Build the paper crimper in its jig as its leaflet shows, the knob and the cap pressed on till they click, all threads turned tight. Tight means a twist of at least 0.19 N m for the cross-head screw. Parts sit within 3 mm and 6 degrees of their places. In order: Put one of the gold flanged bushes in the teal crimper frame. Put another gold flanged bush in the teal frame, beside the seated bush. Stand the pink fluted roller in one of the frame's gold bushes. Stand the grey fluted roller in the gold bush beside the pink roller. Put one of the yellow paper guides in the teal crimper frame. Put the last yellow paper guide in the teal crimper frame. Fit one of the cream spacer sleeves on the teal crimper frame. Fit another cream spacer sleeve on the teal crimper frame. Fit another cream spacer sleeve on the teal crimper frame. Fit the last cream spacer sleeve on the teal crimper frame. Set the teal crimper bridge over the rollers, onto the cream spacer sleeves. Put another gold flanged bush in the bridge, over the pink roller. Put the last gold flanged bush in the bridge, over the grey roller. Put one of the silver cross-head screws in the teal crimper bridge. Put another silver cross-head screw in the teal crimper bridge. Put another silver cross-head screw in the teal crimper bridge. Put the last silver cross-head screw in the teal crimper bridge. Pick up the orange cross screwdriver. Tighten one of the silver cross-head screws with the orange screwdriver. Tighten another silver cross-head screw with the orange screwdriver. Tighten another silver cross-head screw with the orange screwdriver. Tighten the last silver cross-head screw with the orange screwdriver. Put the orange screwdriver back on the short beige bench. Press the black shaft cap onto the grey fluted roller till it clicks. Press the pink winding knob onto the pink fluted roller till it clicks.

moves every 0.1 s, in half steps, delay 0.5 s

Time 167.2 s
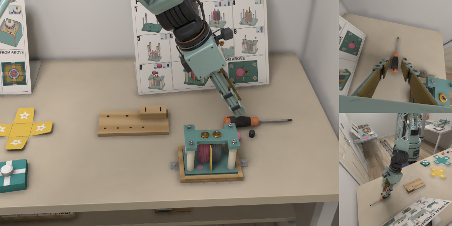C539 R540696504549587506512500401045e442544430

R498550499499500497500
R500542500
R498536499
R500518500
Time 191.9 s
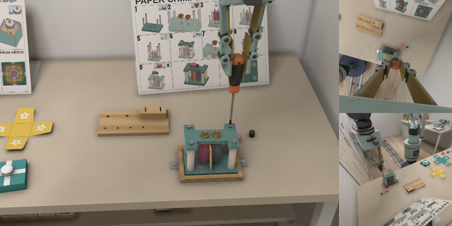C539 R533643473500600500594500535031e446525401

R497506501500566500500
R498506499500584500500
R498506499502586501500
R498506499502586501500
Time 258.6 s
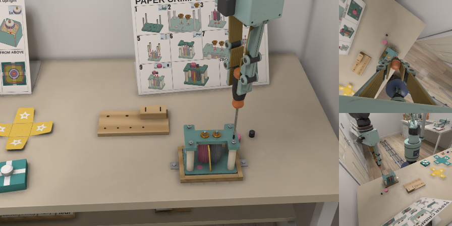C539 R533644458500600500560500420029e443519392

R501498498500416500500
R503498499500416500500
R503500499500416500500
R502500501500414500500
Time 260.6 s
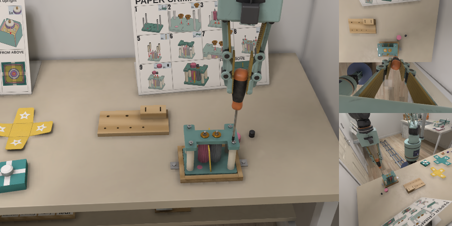C539 R533645457501600500597499476029e443519392

R498512503500586500500
R501512503502586501500
R501512503502586501500
R501512503502586501500
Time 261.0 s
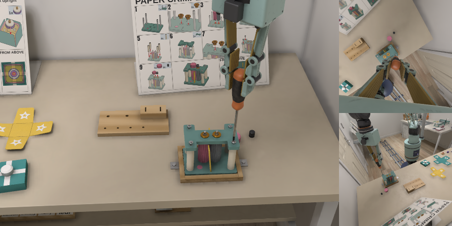C539 R533645458501600500566500425029e443519392

R501512503502586501500
R501512503502586501500
R502512501502586501500
R501512503502586501500
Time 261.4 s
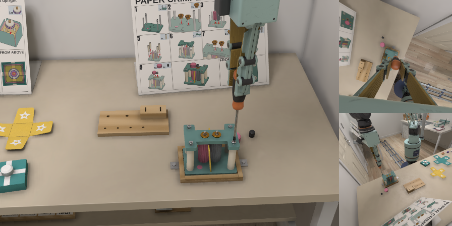C539 R533645458501600500512499401029e443520393

R501512503502586501500
R501512503502586501500
R502512501502588501500
R500512500503586499500
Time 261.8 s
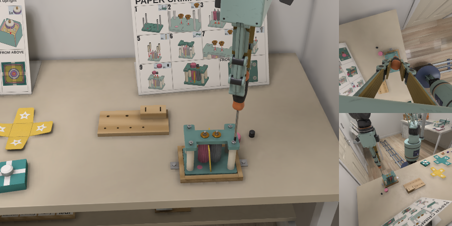C539 R533645458500600499454500411029e444520393

R502512501503586499500
R502512501500588500500
R502512501500590500500
R501512498502590501500
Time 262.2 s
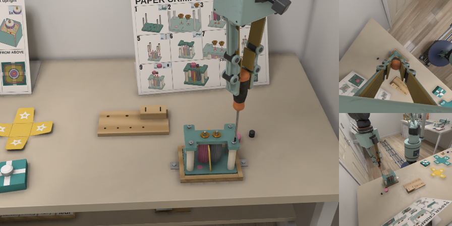C539 R533645459500600499411500454029e444520393

R501512498503590499500
R501512498502576501500
R500512500500544500500
hold
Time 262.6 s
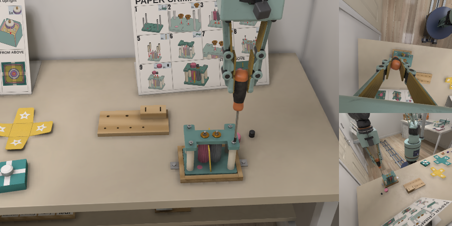C539 R534645459500600499401500513029e445521393

hold
hold
R502504501
R502498501500496500500
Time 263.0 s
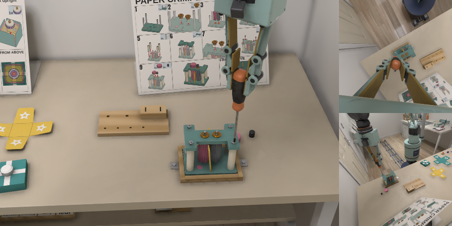C539 R534645458500600500423500564029e445520393

R500496500500466500500
R500496500500434500500
R499498502500418500500
R499500502500416500500
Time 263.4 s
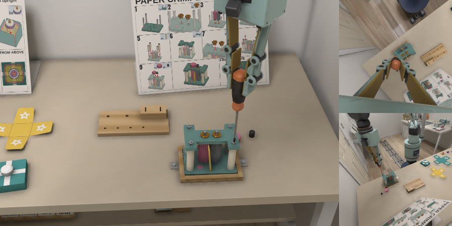C539 R534645458500600500424500565029e444520393

R497500501500416500500
R497498501500416500500
R497500501500414500500
R497500501500414500500
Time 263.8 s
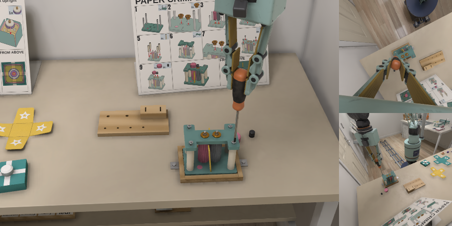C539 R534645458500600500408500539029e444520393

R497500501500414500500
R497498501499416502500
R498500499499416502500
R498500499500416500500
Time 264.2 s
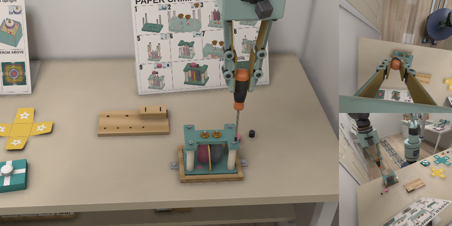C539 R534645459500600500402500480029e444520393

R498500499500414500500
R498498499500414500500
R498500499500416500500
R499500497500416500500
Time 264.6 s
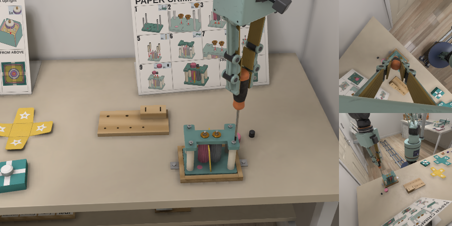C539 R533645459500600500432500427029e444520393

R499500497500414500500
R501500498500414500500
R499500497500416500500
R499500497500416500500
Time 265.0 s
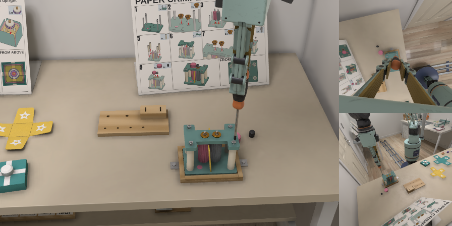C539 R533645459500600500487500401029e443520393

R501500498500414500500
R501500498500414500500
R501500498500416500500
R501498498500416500500
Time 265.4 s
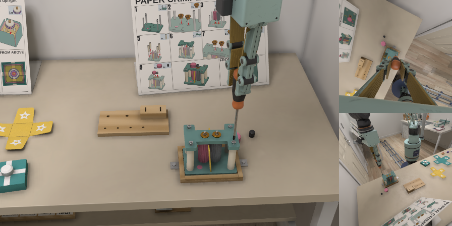C539 R533645458500600500547500412029e443519392

R501498498498414499500
R503500499498414499500
R503500499500416500500
R503500499500416500500
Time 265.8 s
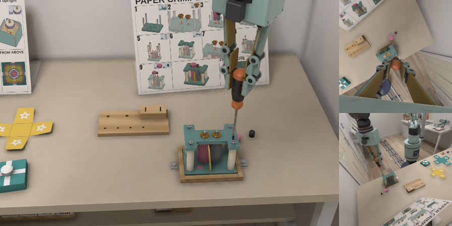C539 R533645458500600500589500455029e444519392

R501500498500414500500
R503502499500422500500
R503508499500440500500
R502510501
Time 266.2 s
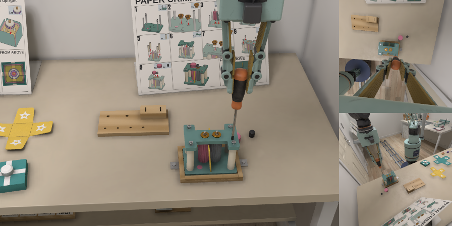C539 R533645457500600500599500514029e444520392

R497510501500524500500
R497510501500566500500
R497510501500584500500
R497510501502586501500
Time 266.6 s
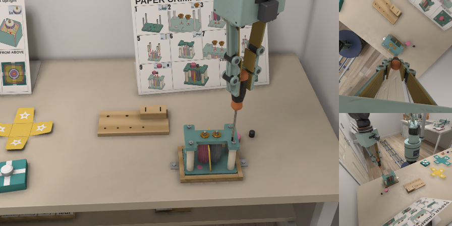C539 R534645457500600500575500566029e444520392

R499510502502586501500
R499510502502586501500
R499510502500586500500
R498510503500586500500
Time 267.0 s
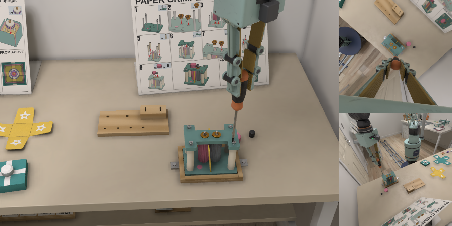C539 R533645457501600500587500549029e444520392

R496510502500586500500
R499510502500586500500
R499510502502586501500
R501510503502586501500
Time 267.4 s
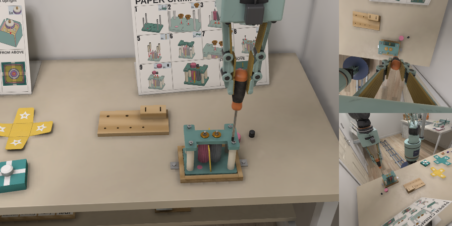C539 R533645457500600500600500491029e444520392

R501510503500586500500
R500510504500588500500
R499510502500588500500
R501510503502586501500
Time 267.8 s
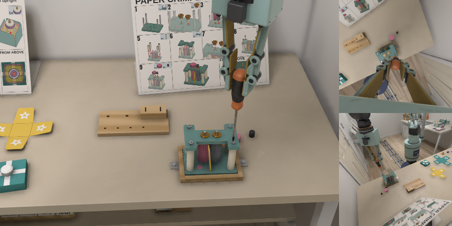C539 R533645458501600500577499436029e444520392

R501510503502586501500
R501510503500586500500
R501510503500586500500
R502510501501586498500
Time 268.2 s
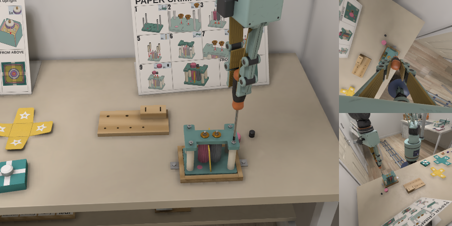C539 R533645458500600499526499403029e444520393

R502510501502586501500
R502510501502586501500
R502510501500586500500
R502510501500588500500
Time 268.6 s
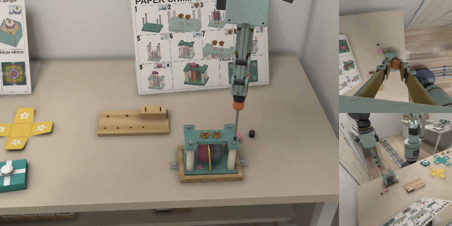C539 R533645459500600499467499406029e444520393

R500510500501588498500
R501510498503588499500
R501510498503590499500
R503510499502590501500
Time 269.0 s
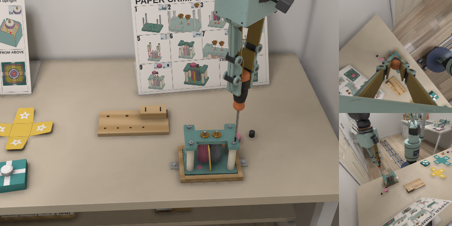C539 R534645459500600499419500441029e445521393

R502510501500590500500
R500510500500590500500
R499510497501574498500
R501510498503540499500
